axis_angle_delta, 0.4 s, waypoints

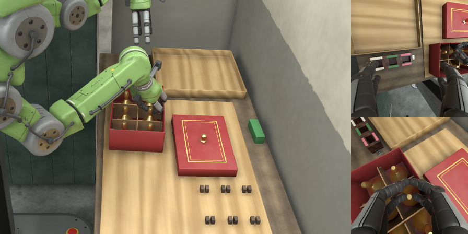R 403 127 868, 29 44 -85, 84 -55 0, 0, tips 19 -6 146, 18 7 146, -18 14 146, -18 -15 146. L 378 396 958, 14 -28 -95, -12 -96 27, 126, tips 18 74 147, 18 -74 147, -18 -74 147, -18 74 147. Base. Camera 262 -1077 1762, 14 78 -61, 99 -9 11

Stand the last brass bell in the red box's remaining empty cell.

right position: 0.0 0.0 -0.2; gripper: 1.0; thumb: 0.0 -0.9 0.0; index: 0.0 0.8 0.0; middle: 0.0 0.2 0.0; ring: 0.0 -0.2 0.0
left position: 0.0 0.0 0.0
base: 0.0 0.0 0.0
